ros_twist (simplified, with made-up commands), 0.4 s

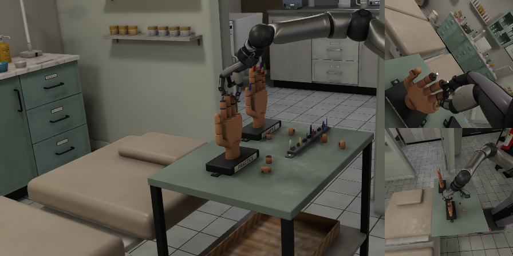R 601 -34 1072, -1 0 -100, 99 13 -1, 15, tips 12 26 104, 20 54 105, 5 53 105, -8 36 47. Base. Camera -180 1204 1468, 57 -76 -31, -81 -58 -8

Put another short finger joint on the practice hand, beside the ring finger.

twist: {linear: {x: -0.070, y: -0.029, z: 0.076}, angular: {x: 0.00, y: 0.00, z: -0.04}}
gripper: {position: 0.029}
thumb: {thumb_x: 0.000, thumb_y: -0.013, thumb_z: 0.000}
index: {index_x: 0.000, index_y: 0.011, index_z: 0.000}
middle: {middle_x: 0.000, middle_y: 0.014, middle_z: 0.000}
ring: {ring_x: 0.000, ring_y: -0.004, ring_z: 0.014}
cmd_vel: {linear: {x: 0.000, y: 0.000}, angular: {z: 0.000}}
